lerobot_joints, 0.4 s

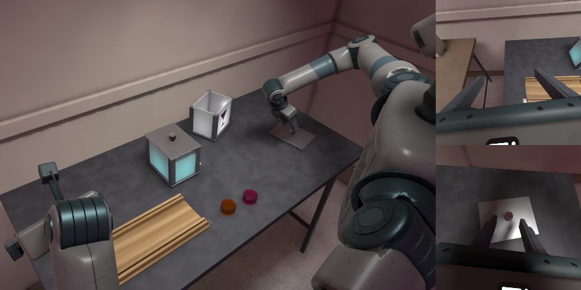R joints 66 75 -98 107 -119 95 160, 385 -619 69, -29 -50 -82, -87 50 0, 55. L joints 41 64 -23 121 -116 74 25, 646 374 346, 69 -24 -69, -29 -96 4, 128. Torso joints 791. Camera 204 622 908, 30 -72 -63, -90 -44 8
{"right_j1.pos": 66.4, "right_j2.pos": 74.5, "right_j3.pos": -98.0, "right_j4.pos": 107.2, "right_j5.pos": -119.5, "right_j6.pos": 95.4, "right_j7.pos": 159.7, "right_grip.pos": 43, "left_j1.pos": 40.6, "left_j2.pos": 63.7, "left_j3.pos": -22.9, "left_j4.pos": 120.9, "left_j5.pos": -115.6, "left_j6.pos": 74.0, "left_j7.pos": 25.1, "left_grip.pos": 100, "t1.pos": 791.5}

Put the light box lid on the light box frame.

{"right_j1.pos": 64.7, "right_j2.pos": 74.8, "right_j3.pos": -98.7, "right_j4.pos": 105.6, "right_j5.pos": -120.6, "right_j6.pos": 92.8, "right_j7.pos": 159.2, "right_grip.pos": 43, "left_j1.pos": 40.7, "left_j2.pos": 63.7, "left_j3.pos": -22.9, "left_j4.pos": 120.9, "left_j5.pos": -115.6, "left_j6.pos": 74.0, "left_j7.pos": 25.1, "left_grip.pos": 100, "t1.pos": 791.5}
